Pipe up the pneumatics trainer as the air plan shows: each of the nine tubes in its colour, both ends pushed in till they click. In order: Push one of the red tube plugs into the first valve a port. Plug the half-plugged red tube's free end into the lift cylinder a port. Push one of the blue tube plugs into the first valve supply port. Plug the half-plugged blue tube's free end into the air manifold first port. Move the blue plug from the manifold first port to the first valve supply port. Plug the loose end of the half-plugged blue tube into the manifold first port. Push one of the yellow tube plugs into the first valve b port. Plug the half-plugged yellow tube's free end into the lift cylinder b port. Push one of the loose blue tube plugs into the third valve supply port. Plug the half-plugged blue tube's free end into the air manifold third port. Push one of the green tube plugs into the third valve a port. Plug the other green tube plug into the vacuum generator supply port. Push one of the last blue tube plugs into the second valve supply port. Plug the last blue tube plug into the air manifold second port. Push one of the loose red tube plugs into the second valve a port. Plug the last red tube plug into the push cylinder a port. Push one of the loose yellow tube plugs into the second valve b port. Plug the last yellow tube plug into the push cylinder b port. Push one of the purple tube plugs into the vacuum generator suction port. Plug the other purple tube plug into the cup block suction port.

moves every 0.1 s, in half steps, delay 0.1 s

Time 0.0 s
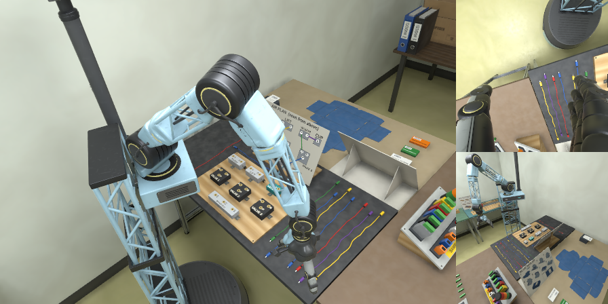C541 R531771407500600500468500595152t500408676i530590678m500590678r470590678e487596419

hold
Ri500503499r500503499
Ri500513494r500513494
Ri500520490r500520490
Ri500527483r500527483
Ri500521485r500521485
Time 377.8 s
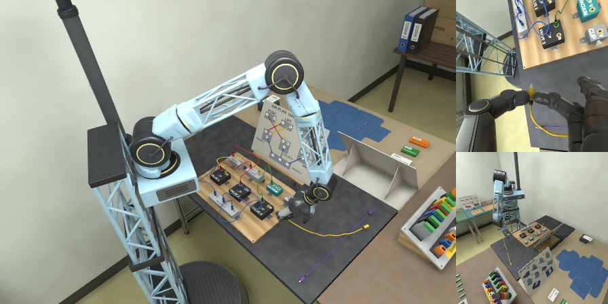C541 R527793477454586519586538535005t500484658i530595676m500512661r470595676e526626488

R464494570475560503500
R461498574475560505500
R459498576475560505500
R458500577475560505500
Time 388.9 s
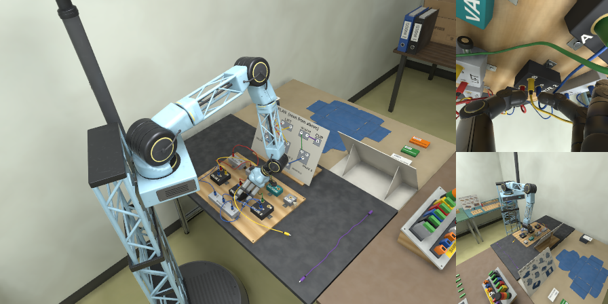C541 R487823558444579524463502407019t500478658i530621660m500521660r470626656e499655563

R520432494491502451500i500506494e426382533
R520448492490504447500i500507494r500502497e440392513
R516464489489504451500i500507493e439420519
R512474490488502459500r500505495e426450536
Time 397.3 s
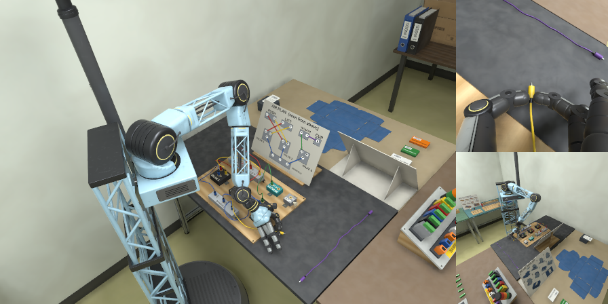C541 R523842492562573470470486406005t500484658i530612667m500512660r470607671e482696577

R500428500502498502500t500506496i500492505m500490495e514424503
R500410502503496507500i500492505r500497501e519402496
R498408512506492513500t500507496i500494503r500493504
R493420525508488520500t500508495i500498501m500487493r500492504e522380482
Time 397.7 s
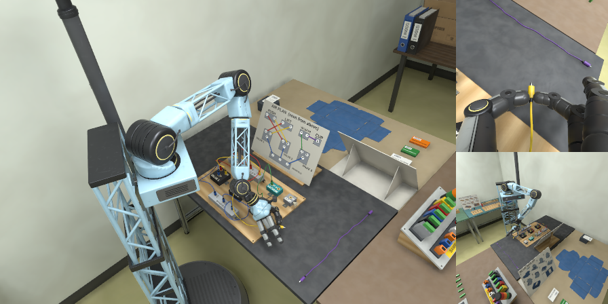C541 R523828492561574471472486405005t500484658i530602673m500512660r470606671e485682577

R492430533510486524500t500510494i500499500m500485491r500493504e519378475
R486434542509484528500t500511493i500498501m500483489r500495502
R487436548508480530500t500513493m500481488r500496502
R486442552510476533500t500513492i500497501m500480487
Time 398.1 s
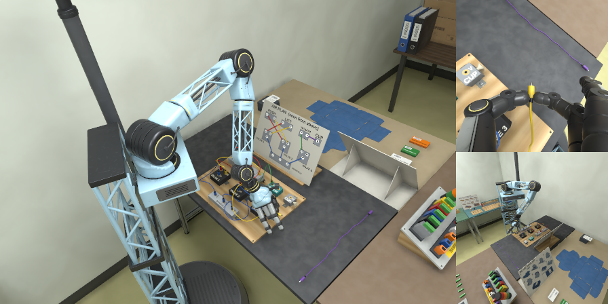C541 R520811500548586483485489402005t500484658i530598675m500512660r470597676e491649569

R482448562510472534500e528366420
R478452573507466538500r500499500e521370412
R475456585506460542500i500499500e521378404
R475462595504452544500e524392397
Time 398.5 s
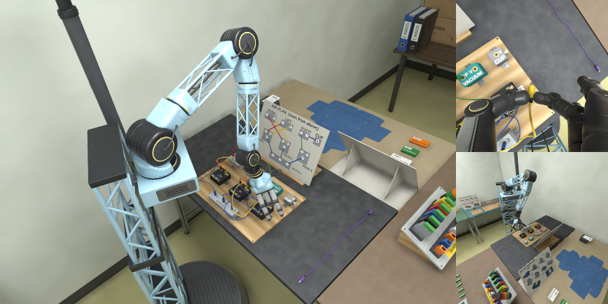C541 R515801514529596495509493401005t500484658i530596676m500512660r470594676e495623553

R474468603498448542500e528416397
R470474610492444539500
R469480616487444534500
R467486620480444529500
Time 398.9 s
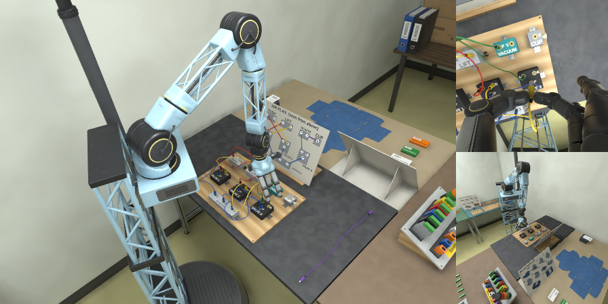C541 R508795535502600497546496411004t500484658i530595676m500512660r470594676e498610539

R463492625475446526500
R461498629471446523500e495542546
R461504627468448518500e484560570
R459508625462450515500e470574592
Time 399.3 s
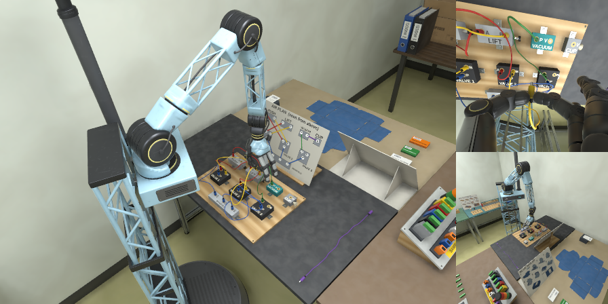C541 R501793557491598480574492433004t500484658i530595676m500512660r470594676e497614544

R458510624461450513500e457588604
R458514624461450513500e448602608
R456518622461450513500e438614608
R456524620463452513500e429624604
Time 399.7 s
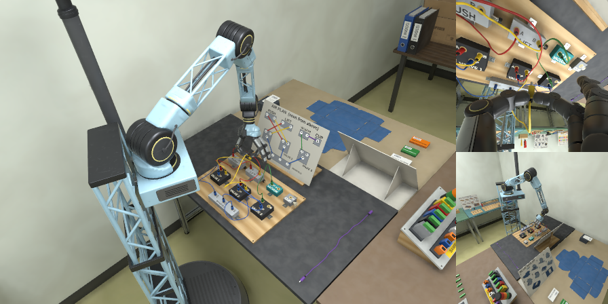C541 R493794582495587452593487466004t500484658i530595676m500512660r470594676e489631564

R457534614467454512500e425630593
R465552595472460509500e428636578
R471566578478466506500
R477582555485476503500
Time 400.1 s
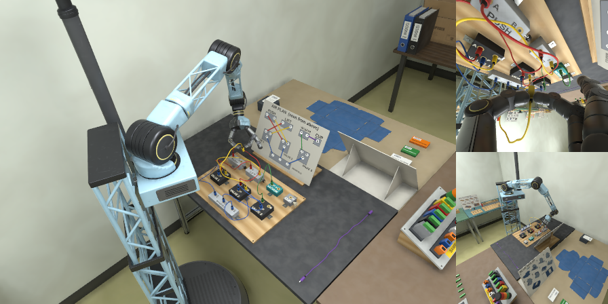C541 R484802606508572431600492503005t500484658i530595676m500512660r470594676e472664585

R485590536489484502500
R493586517494490501500
R499570506
R500550500502496498500t500514491m500478486
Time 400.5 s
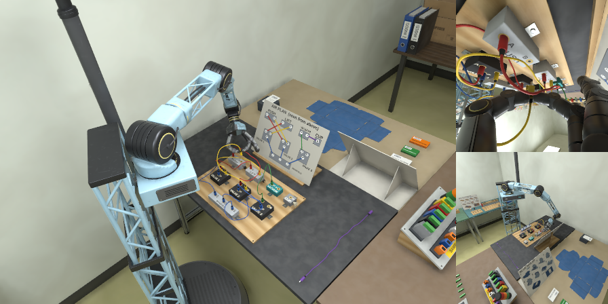C541 R481817613513567427599495513005t500484658i530595676m500512660r470594676e464683589

R500532498
R500516500t500513492i500499501m500480487
Rt500510495i500498501m500485492r500498501
Rt500507496m500489494
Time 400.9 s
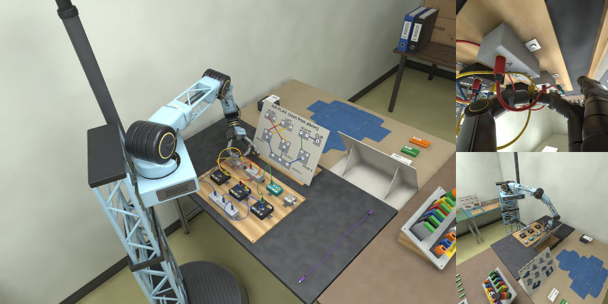C541 R481824614515567427599494515004t500484658i530595676m500512661r470594676e462690590

Ri500499500r500499500
hold
Ri500501500r500501500
hold
R498502502497500504500
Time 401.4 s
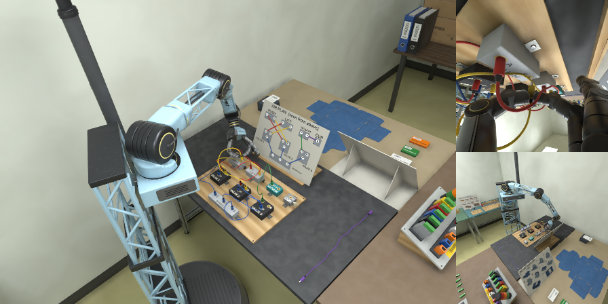C541 R481824614515567428599494515004t500484659i530594677m500512661r470594677e462689590

R493504503492500509500
R494506501492500509500
R496506501495500505500
R500508500
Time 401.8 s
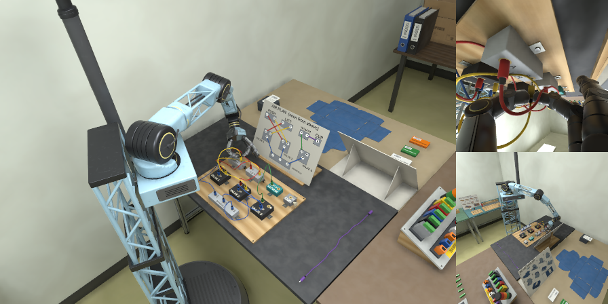C541 R480825614512565425599500515004t500484659i530594677m500512661r470594677e462695589

R500510500498500502500
R500512500
R500510500e503512494
R500506500
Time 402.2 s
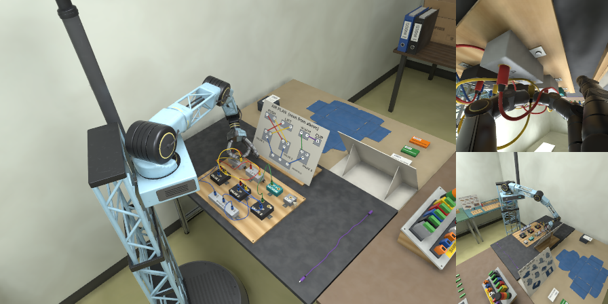C541 R480827614511564424599501515005t500484659i530594677m500512661r470594677e461698589

R500506498t500509495m500487492r500501499
Rt500510494i500501499m500485491
R498506498t500511494m500483490
R498506498t500512492m500481488
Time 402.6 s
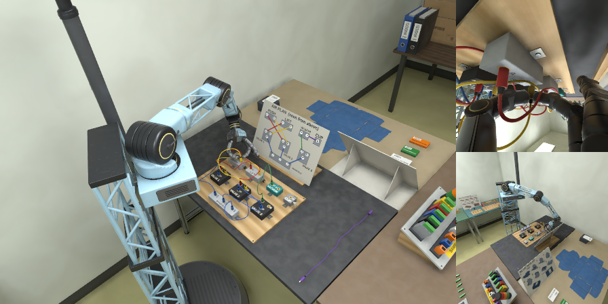C541 R480828614511564424599501515005t500484659i530594676m500512661r470595676e461699589

R500508498t500514492m500479487
R500508498t500514491m500478486
R498510498
hold
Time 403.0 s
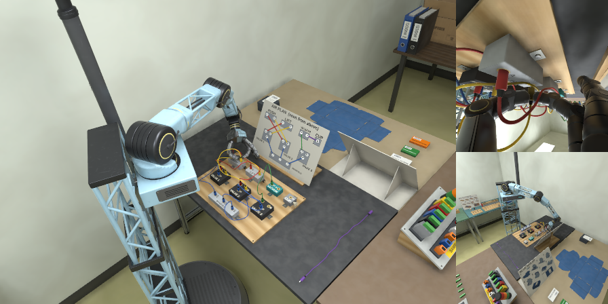C541 R480829614511564424599501515004t500484659i530595676m500512661r470595676e461700588

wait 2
R500504498t500513492i500502499m500480487r500502499
R500500498t500507495i500513494m500489493r500512494
R498498498t500500498i500522487m500500498r500522487
R498498498502500500500t500497499m500505499r500521487
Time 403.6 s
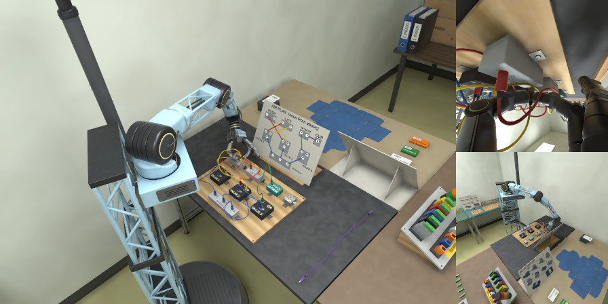C541 R480829614511564424599501515004t500484659i530599674m500512661r470598674e461700588

R501496496506500501500t500497499i500516489m500506500r500516489
R503498494510500500500t500497500i500511491r500511492
R503500493514500501500m500502500
R502500490516500503500
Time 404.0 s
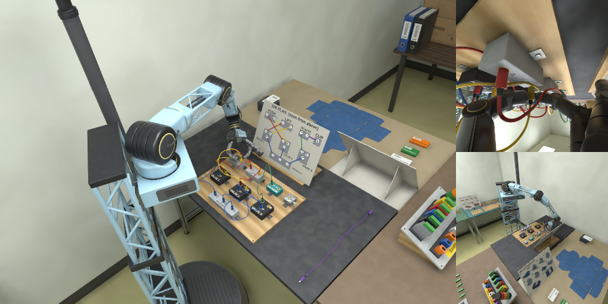C541 R480829614511567426599500515012t500481658i530621660m500517660r470622659e463696588

R500498492514500503500
R502500492510502502500r500502498
R501500496506502501500
hold
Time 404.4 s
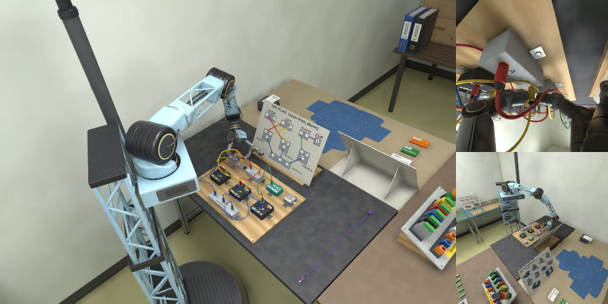C541 R481829612510573433599500515013t500481657i530624657m500517660r470623659e467687588

Rr500503497
hold
Rt500502500m500499500r500502498
Rt500505500m500496500
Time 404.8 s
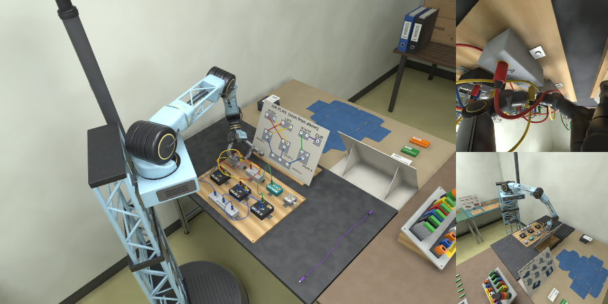C541 R481829612510574434599500515013t500480658i530624657m500517660r470622659e468686587

hold
Rt500499500m500496500
Rt500502499i500499501m500496498
Rt500507496i500495504m500488494r500499500
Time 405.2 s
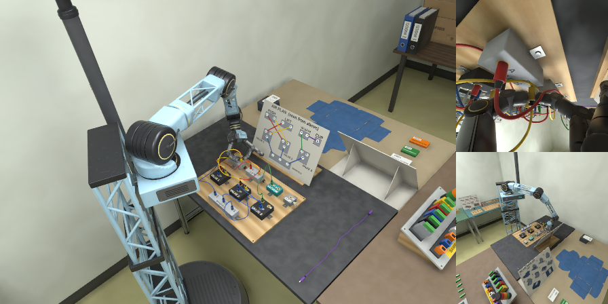C541 R481829612510574434599500515009t500482658i530624657m500514660r470622660e468686587

Rt500513493i500493506m500482489r500495504
Rt500513493i500492506m500481488r500493506
Ri500492506m500481488r500494504
R500500500t500513493i500492506r500496503
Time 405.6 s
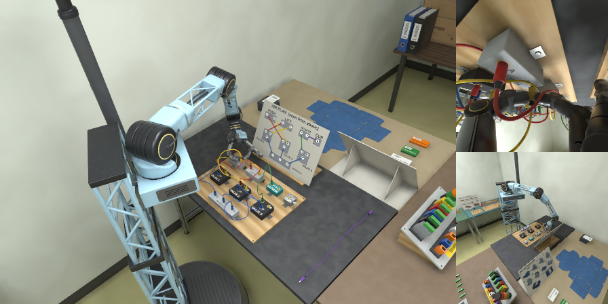C541 R481829612510574433599500515006t500484657i530617663m500513659r470614666e468687587

R500502500i500492505r500496503
R500504500i500492505r500494504
R500506500i500492505r500497502
R500508500i500492505
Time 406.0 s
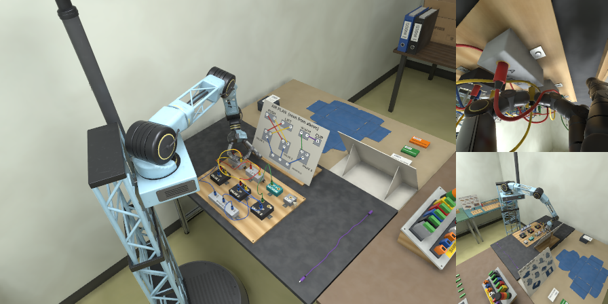C541 R481829612510574434599500515006t500484657i530607669m500513659r470607671e468687587

R500512498i500492504r500499500
R500514498i500491504
R502516498r500498501
R502516498m500480489r500495503
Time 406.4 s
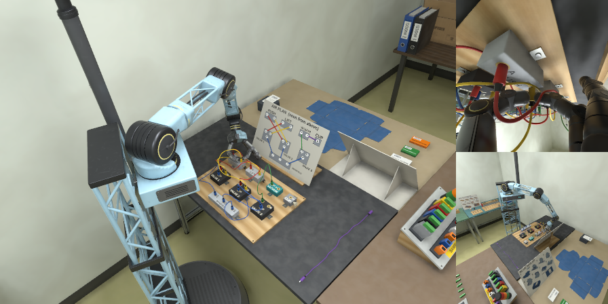C541 R481830612510574434599500515006t500484657i530597675m500513659r470605671e468687587

R500518498
hold
hold
R502510498
